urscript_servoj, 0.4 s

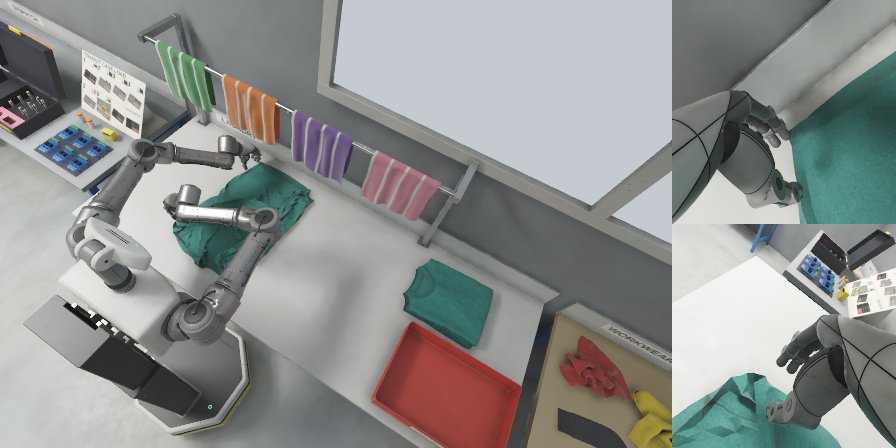R joints 89 12 -86 107 66 -45 31, 424 272 103, -1 -1 -100, 0 100 -1, 47, tips 13 19 134, 25 82 136, 6 83 136, -11 83 131. L joints 83 43 -101 68 67 -36 58, 861 230 62, 1 0 -100, -100 7 -1, 55, tips 13 -15 134, 25 -87 135, 7 -86 136, -11 -87 132. Torso joints 679. Base. Camera -33 -627 1461, 50 20 -84, 52 -85 11
servoj([1.5470, 0.2163, -1.5030, 1.8601, 1.1438, -0.7846, 0.5379]) # right
rq_move(140) # right
set_thumb([0.013, 0.019, 0.134]) # right
set_index([0.025, 0.082, 0.136]) # right
set_middle([0.006, 0.083, 0.136]) # right
set_ring([-0.011, 0.083, 0.131]) # right
servoj([1.4425, 0.7483, -1.7564, 1.1861, 1.1760, -0.6329, 1.0126]) # left
rq_move(120) # left
set_thumb([0.013, -0.015, 0.134]) # left
set_index([0.025, -0.087, 0.135]) # left
set_middle([0.007, -0.086, 0.136]) # left
set_ring([-0.011, -0.087, 0.132]) # left
set_torso([0.679])
set_base([0.000, 0.000, 0.0000])

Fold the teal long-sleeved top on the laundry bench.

servoj([1.4933, 0.1433, -1.5507, 1.7775, 1.0724, -0.7532, 0.5418]) # right
set_thumb([0.014, 0.019, 0.134]) # right
servoj([1.4259, 0.6607, -1.7512, 1.0375, 1.2557, -0.6238, 0.9266]) # left
rq_move(121) # left
set_thumb([0.013, -0.016, 0.134]) # left
set_index([0.025, -0.086, 0.135]) # left
set_ring([-0.011, -0.086, 0.132]) # left
set_torso([0.680])
